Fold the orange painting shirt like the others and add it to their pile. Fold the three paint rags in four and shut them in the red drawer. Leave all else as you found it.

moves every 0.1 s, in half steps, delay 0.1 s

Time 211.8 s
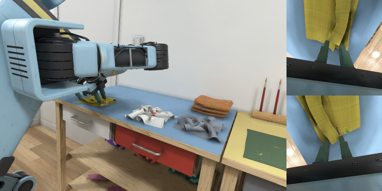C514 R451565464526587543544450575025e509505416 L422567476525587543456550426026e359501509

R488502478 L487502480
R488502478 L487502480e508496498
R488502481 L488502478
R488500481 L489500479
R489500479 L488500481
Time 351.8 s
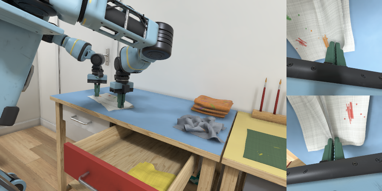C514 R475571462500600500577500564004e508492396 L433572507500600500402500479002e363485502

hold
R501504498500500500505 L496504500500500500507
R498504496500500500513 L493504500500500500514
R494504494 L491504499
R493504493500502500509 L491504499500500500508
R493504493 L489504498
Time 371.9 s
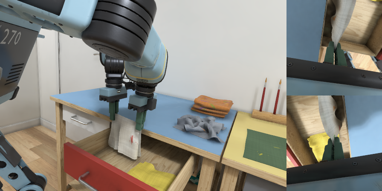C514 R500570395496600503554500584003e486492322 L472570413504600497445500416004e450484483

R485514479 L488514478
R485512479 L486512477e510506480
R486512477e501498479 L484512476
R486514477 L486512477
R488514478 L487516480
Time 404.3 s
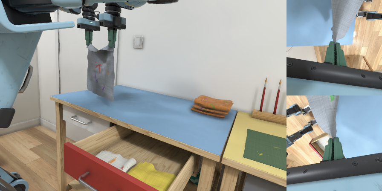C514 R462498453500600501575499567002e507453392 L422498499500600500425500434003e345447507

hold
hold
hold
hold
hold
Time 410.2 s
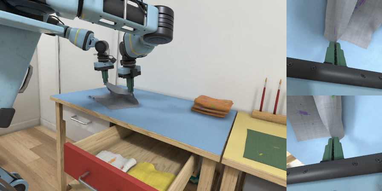C514 R486553471511599510574485566002e507481396 L443552519511599509426515434003e363476508

R474528477492500509500e497510501 L476528478492500509500
R477524481493500507500 L477528481492500509500
R484518488 L487518487
hold
R500500500499500502500
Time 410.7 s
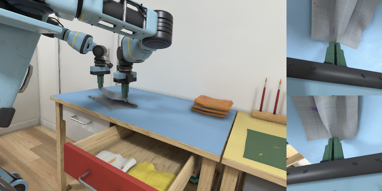C514 R480559465504600504574494567002e506484395 L437559514504600504425505434003e362478508

hold
L500500500
hold
L498500499
R493506496499502502500 L493506496499502502500
R483514490498504503500 L485516491497504505500
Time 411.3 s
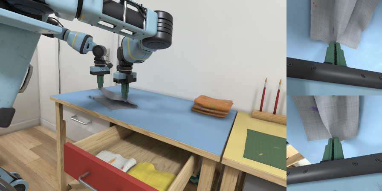C514 R480559465504600504574495567002e506484395 L437559513504600504425506434003e362478508

R478520486495508504500 L480522487494506506500
R478522486495508504500 L480522487495506504500
R481522488497506505500 L483520490498504503500
R485520491 L486520492
R488520493 L489520491
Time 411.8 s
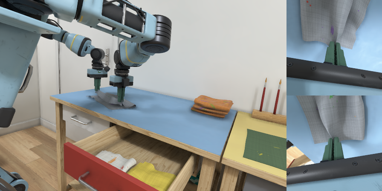C514 R474564462500600500578500563002e506488396 L432564510500600500422500437003e360480508

R490520494 L491522492
R493518496 L495522497
R501520498 L499520502
R506518501 L505518503
R507516504 L507516504
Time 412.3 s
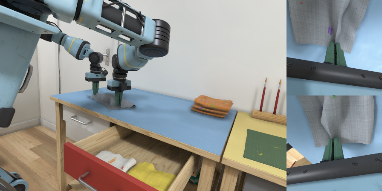C514 R472570461500600500578500562002e505491395 L430570509500600500422500437003e359483508

R506508506 L507508504
hold
hold
R498504499500500500510 L497504498500500500506
R495504497500500500514 L495504497500500500513
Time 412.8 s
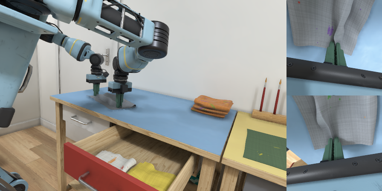C514 R473571462500600500578500562002e504492396 L431572510500600500422500437003e361485507

R494504494 L493504496
R493504493500500500508 L493504493500500500509
R493504493e501494503 L493504493
R493504493500500500507e501494503 L491504495499500502507
R493504493 L491504495
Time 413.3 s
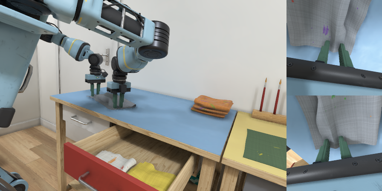C514 R472571461500600501578499562024e505491396 L430572509501600501422501437024e359485508

R493504493500500500507 L491504495500500500506
R493504493 L491504495
R494504494497500501507 L491504495499500502508
R494504494 L491504495
R494504494 L493504496
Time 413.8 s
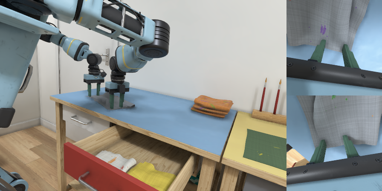C514 R470571459500600501578500562044e505491396 L428572507500600500422500437044e358484508

R496504495500500500500 L495504497500500500500
R498504496
hold
hold
R499496497 L498496499
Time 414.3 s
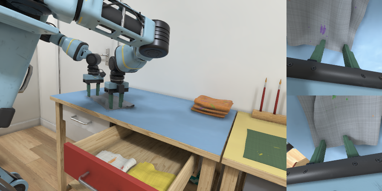C514 R470571459500600501578499562044e505491396 L427572507500600500422500437044e357484508

R499490497 L498488499
R500484500 L498484499
R500480500 L500480500500498500500e498482503
R499470497500494500500 L501470498500494500500e498476503
R499460497500488500500 L500460496500490500500
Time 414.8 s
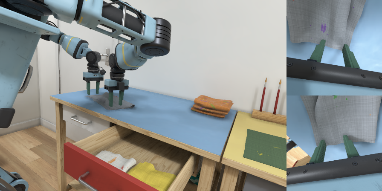C514 R469568458500600500578500563044e506489395 L427568507500600500423500436044e356482509

R501454498500486500500 L499454497500486500500
R500462496500488500500 L499458497500486500500
R501476498500492500500 L501474498
R500492500
hold
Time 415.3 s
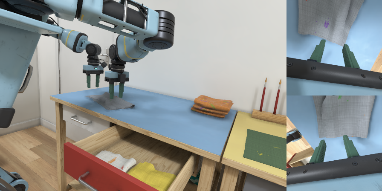C514 R469558458500600501571499570044e507484394 L427558506500600501429501429044e354476510

hold
R491504523500504500497
R482506548500506500494
R479508557500506500500
R482508557500506500497e463504548
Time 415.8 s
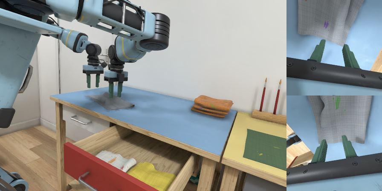C514 R467559465500600500573500568038e504485398 L427558506500600500429500429044e355476510

R483508555500506500500e462502547
R483508555500506500497
R480510556500504500500
R481508554501504498500
R485514543
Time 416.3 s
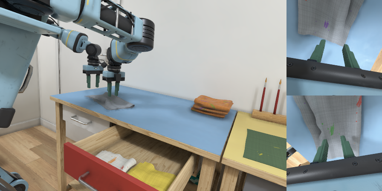C514 R462561480500600500576500565032e493487411 L427558506500600500429500429044e355476510

R488524530
R491528525
R494528522502500501497
R494526513
R497522505
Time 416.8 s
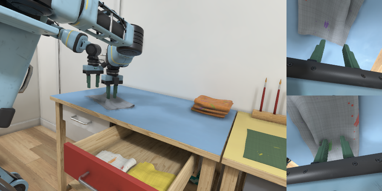C514 R459568487500600500577500564029e484492417 L427558506500600500429500429044e355476510

R500518500
R500518500
R500510500
hold
hold
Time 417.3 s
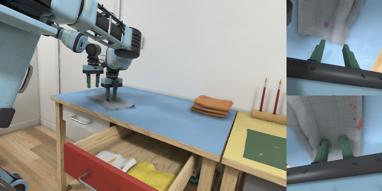C514 R459572488500600500577500564029e482494418 L427558506500600500429500429044e355476510

hold
R502504501500500500495
R503504502500500500490
R503504502
R503504502500500500497 L500500500
R505504503
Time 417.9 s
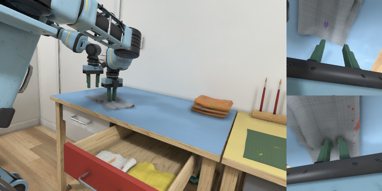C514 R459572488500600500577500564017e482494418 L427558506500600500429500429044e355476510

R505504503500500500495
R505504503
R503504502498500499494
R505504503498500499494
R505504503500500500495
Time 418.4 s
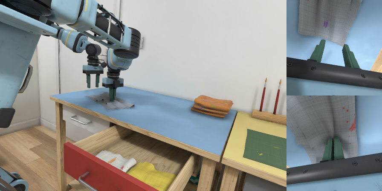C514 R460572489500600500577500564003e481495418 L427558506500600500429500429044e354476510

R505504503
hold
hold
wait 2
R502496501
R502488501
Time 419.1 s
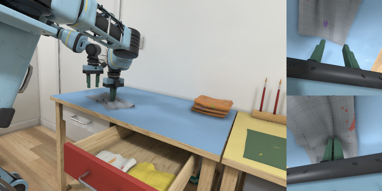C514 R461572489500600500577500564002e481495418 L427558506500600500429500429044e354476510

R500482500
R498482499
R500488500
Re501490503
hold
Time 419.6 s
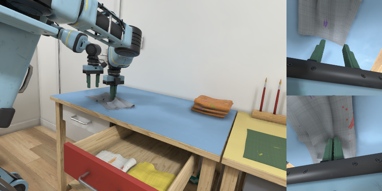C514 R461568489500600500577500564002e482493418 L427558506500600500429500429044e354476510

hold
R498504499
R497510498
R496512495
R496510495
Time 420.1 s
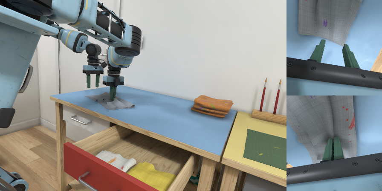C514 R461569489500600500577500564002e482492419 L427558506500600500429500429044e354476510

R497512498
R498514499
hold
hold
hold
R498502499500500500510
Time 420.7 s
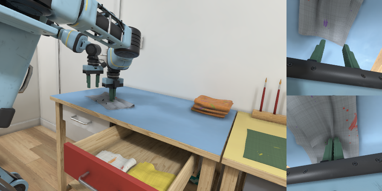C514 R460572489500600500577500564002e482494418 L427558506500600500429500429044e354476510

R495502497
R496502495
R496502495500500500506
R496502495
R495502497500500500506
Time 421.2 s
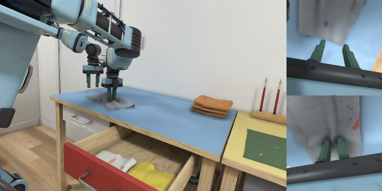C514 R459572488500600501577500564018e482494418 L427558506500600500429500429044e354476510

R495502497
R494502494500500500506
R494502494
R496502495500500500507
R496502495
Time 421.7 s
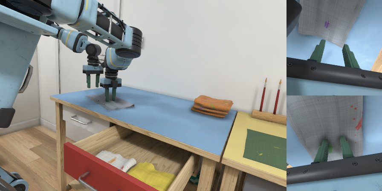C514 R458572487500600501577499564035e483494418 L427558506500600500429500429044e354476510

R496502495
hold
R498502499
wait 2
R500496500
R500488500
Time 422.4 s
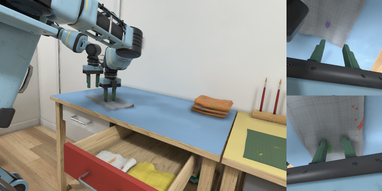C514 R457572486500600501577499564036e483494417 L427558506500600500429500429044e354476510

R500484500
R502482501500500500504
R510478499500492500500
R522474499500484500508
R526472500500482500500
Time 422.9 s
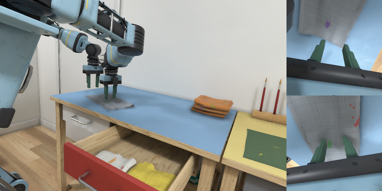C514 R458567486500600501574499567045e485492417 L427558506500600500429500429044e354476510

R526472500500482500505
R524472499500482500500
R524474499498484499500
R515484498498490499500
hold
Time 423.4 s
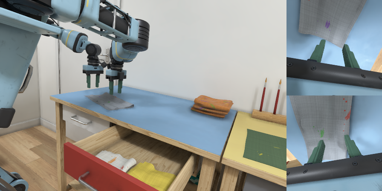C514 R465559486501600500563499578050e489487415 L427558506500600500429500429044e354476510

hold
hold
R506500506499486502500e496494502 L505500489498484499503
R510500511501470503503e494494506 L509500477498468499505
R513498513502464501500 L511502474499462497500
R512500512500466500500 L510502476499462497500
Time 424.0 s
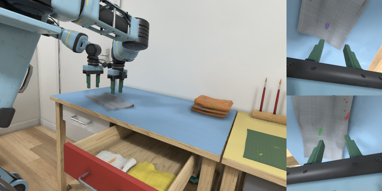C514 R467559487499600500553500585053e489486415 L428558504501600500438500421049e355476510

R512500512500466500500 L510502473498462496500
R512500512500466500503 L511500474498462496504
R512500512502466501500 L511500474498464499500e511496497
R512498512501466503500 L510500473498464499503e513496498
R512498512499464502500 L510502476499462497500e508500498
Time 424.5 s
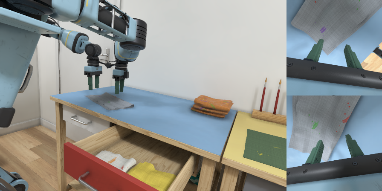C514 R470559490499600501523500597056e487487416 L431559497503600499470500405053e357477509

R510500513500464500503 L510502476499462497500e508502498
R504502512502466501500 L511502474499464497500e512502496
R499508509500466500500 L511508474499464497504
R496506510500466500500 L516508474500462496500
R495508509500466500503 L514510473500462496500
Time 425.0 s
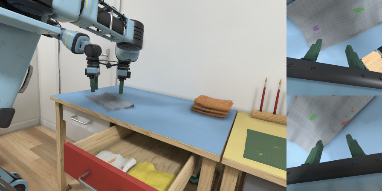C514 R472559493498600500490500599059e483487419 L434559490506600501505500400060e360478508

R494506510500466500500 L514508473502462497500
R496506510499466502500 L513508475502462497504
R496508510499466502500 L513508475500464496500
R496508510502466501504 L513508475500464496500e519506493
R495508509502466501500 L513508475502462497500e522504490
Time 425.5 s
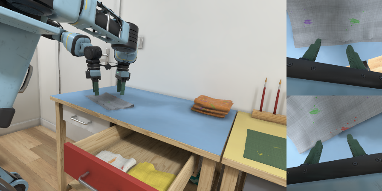C514 R470561496497600498458500591062e478489422 L438562482509599505540501408064e365481506

R495506509500468500500 L513508475502466497500e520508491
R499504506500480500500 L507504485499478497500e510506495
L502502497
hold
R500500500
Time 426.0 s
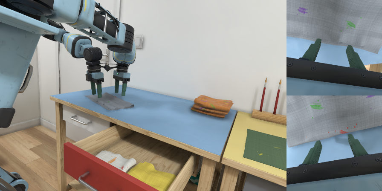C514 R470563497497600498439500579066e475490423 L440563478510599507561500421064e369482505

R498502499 L500502500
R497518498 L501516498
R496536495 L500530496
R495534497 L500530496
R498520499 L502520501
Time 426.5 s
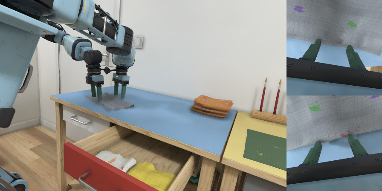C514 R469568497497600498439500579066e474493423 L440568477510599507561500420064e369484504

R500514500 L500514500
R500514500 L498514499
R500518500 L500516500
R503520499 L502514501
L502508501
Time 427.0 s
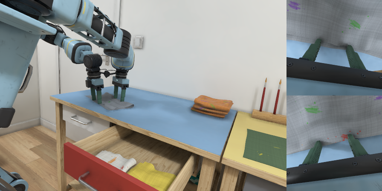C514 R469572497497600498439500579066e472495424 L440572477510599507561500420064e370487503

R500506500
hold
hold
R499506502500500500490 L499506502500500500490
R499506502500500500490 L498506503500500500490
R498506503500500500490 L498506503498500499490
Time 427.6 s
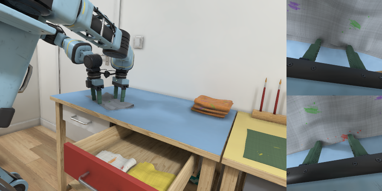C514 R469572497497600498439500579065e471496424 L440572477510599508561501420057e370488503

R498506503499500502490 L498506503498500499490
R498506503499500502490 L498506503500500500490
R498506503500500500490 L498506503499500502490
R498506503500500500490 L498506503499500502490
R501506503500500500490 L498506503498500499490
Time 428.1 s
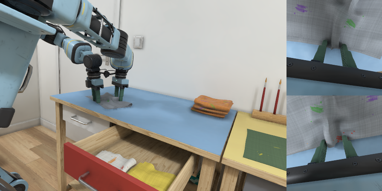C514 R468572497497600498439500579037e469496425 L440572478509599508561501420035e370488503

R499506502500500500490 L498506503498500499490
R498506503500500500490 L496506502500500500490
R498506503500500500490 L496506502500500500492
R499506502500500500491 L495506504500500500492
R499506502500500500492 L497506505499500502494
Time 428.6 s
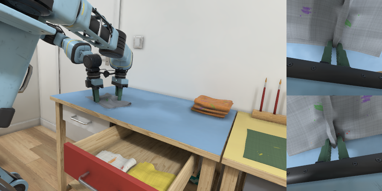C514 R468572498497600498439500579017e467496426 L440572479510599508560500420012e369488504

L498506503
R499506502500500500495 L496506502500498500495
hold
hold
hold
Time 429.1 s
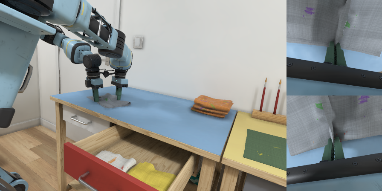C514 R467572498497600498439500579004e466496426 L439572479510599508561500420003e368488504

hold
R499496502 L497498501
R500488500 L497488501
R502480501 L499480502
R500478500 L502478501500502500500e501480503
R498476499500502500500e518480497 L501476498499504502500
R499472497500506500500e524476496 L499472497499506502500
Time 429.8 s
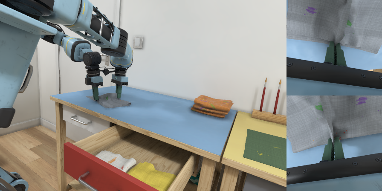C514 R467568499497600498439500579004e469494425 L439568480510599508560500420003e368485505

R499470497500508500500 L501470498499506502500
R497470498500506500500 L501470498498506503500
R497484498499504502500 L501482498499504502500
hold
R500500500
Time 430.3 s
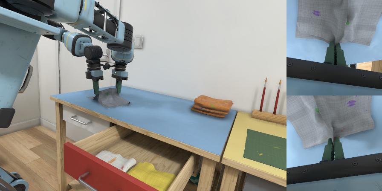C514 R467561498497600498443500582004e474489424 L439561479509599506556500417003e368481505

hold
R500500500
hold
hold
R498488499 L498488499500502500500
R498472496500502500500 L497472498499502502500
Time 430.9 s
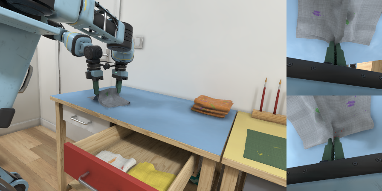C514 R467561498497600498443500582004e473489424 L439561479509599506556500417003e368481505

R499462494500504500500 L495462497499502502500
R500464493500504500500 L495462497499504502500
R499462494500504500500 L496462500499504502500
R499462494 L497462498499504502500e496474502
R497460493499504502500 L495460497499506502500e496470502
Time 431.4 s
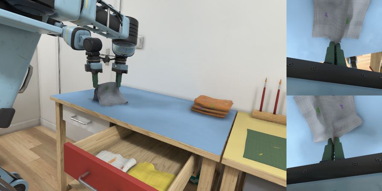C514 R466551497497600498446500584004e478484423 L438551478508600505554500416003e366476507

R497456489499508502500 L493456496499508502500
R499454486499510502500 L493454496499508502500
R497452486499510502500 L493454496499508502500
R498456485497510501500e515470491 L491454495499510502500
R497456486497510501500e512468491 L491454495499510502500
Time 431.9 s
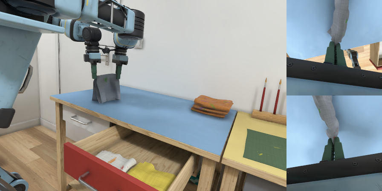C514 R465538494495600498452499588004e484478420 L436539477507600504548500412003e364469507

R495454481499510502500 L488454493499510502500
R490456475500510500500 L486454489499512502500
R488456474500512500500 L483456485499512502500
R488456474500512500500 L483456485499510502500
R493470481 L487472490500508504500
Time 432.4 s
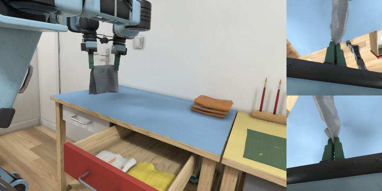C514 R463526488495600499462499592004e489471416 L432526474506600502538500408003e361462508

R497488493 L495490497
L500500500
hold
hold
hold
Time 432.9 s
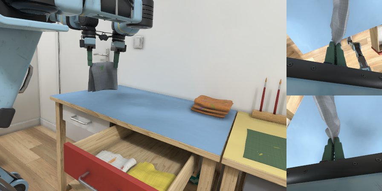C514 R463523486495600498463500593004e491469415 L431523474504600502536500407003e360461507

hold
hold
hold
hold
hold
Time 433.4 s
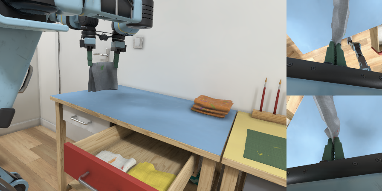C514 R463523486495600499463500593004e491469415 L431523474504600502536500407003e360460507

hold
hold
hold
hold
hold
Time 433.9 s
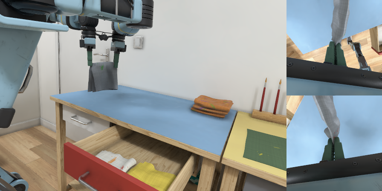C514 R463523486495600498463500593004e491469415 L431523474504600502536500407003e360461507

hold
hold
hold
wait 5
B500500496
B500500486
